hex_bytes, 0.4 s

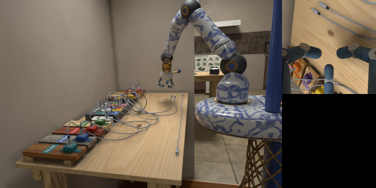R 162 277 1376, 3 83 56, -33 54 -77, 30, tips 0 -23 133, 20 11 132, -20 11 132. Base. Camera 395, -1 23 97, 100 6 0

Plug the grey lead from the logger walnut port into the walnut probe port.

9C25B9B127E58B8714C9F800800800800800800800800800800800800
